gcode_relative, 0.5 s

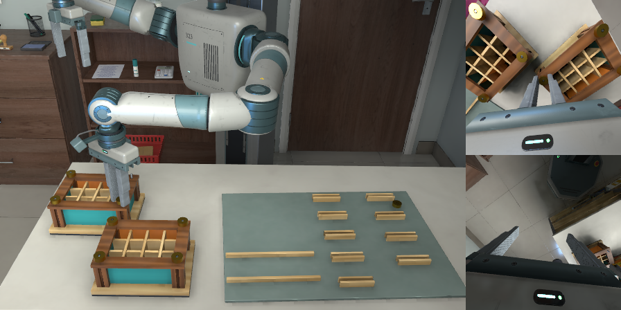R 453 -271 310, 0 0 -100, 0 100 0, 128. L 681 215 109, 0 -1 -100, 7 -100 1, 25. Base. Camera 1204 1005 801, -66 -54 -52, -63 77 1

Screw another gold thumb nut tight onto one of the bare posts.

T1 G91 G1 X0.0 Y-0.4 Z-0.1
T2 G91 G1 X0.2 Y-0.1 Z0.0 A-0.1 B0.1 C-59.0 S0.0
